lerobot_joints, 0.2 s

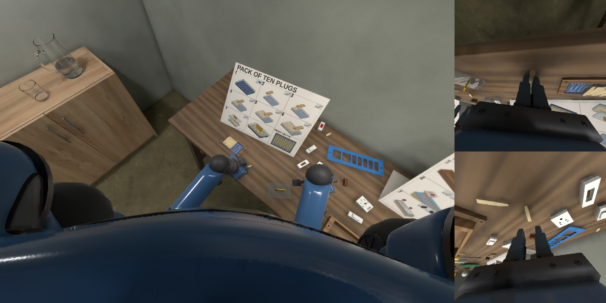R joints 12 -21 129 -27 -90 56, 331 -376 70, 16 -51 -85, 96 29 1, 22. L joints -34 -11 112 12 -70 -23, 388 -45 23, 32 -45 -83, 82 57 0, 8. Torso joints 685. Base. Camera 92 6 789, 44 5 -90, 11 -99 0
{"right_j1.pos": 12.4, "right_j2.pos": -20.7, "right_j3.pos": 128.7, "right_j4.pos": -27.5, "right_j5.pos": -90.4, "right_j6.pos": 56.1, "right_grip.pos": 23, "left_j1.pos": -33.8, "left_j2.pos": -11.0, "left_j3.pos": 111.9, "left_j4.pos": 12.4, "left_j5.pos": -69.6, "left_j6.pos": -22.8, "left_grip.pos": 9, "t1.pos": 684.6, "forward.pos": 0.0, "left.pos": 0.0, "turn_left.pos": 0.0}

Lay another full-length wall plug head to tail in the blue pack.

{"right_j1.pos": 12.4, "right_j2.pos": -20.7, "right_j3.pos": 128.7, "right_j4.pos": -27.5, "right_j5.pos": -90.4, "right_j6.pos": 56.1, "right_grip.pos": 23, "left_j1.pos": -33.9, "left_j2.pos": -10.9, "left_j3.pos": 114.3, "left_j4.pos": 11.6, "left_j5.pos": -71.8, "left_j6.pos": -21.1, "left_grip.pos": 7, "t1.pos": 684.7, "forward.pos": 0.0, "left.pos": 0.0, "turn_left.pos": 0.0}
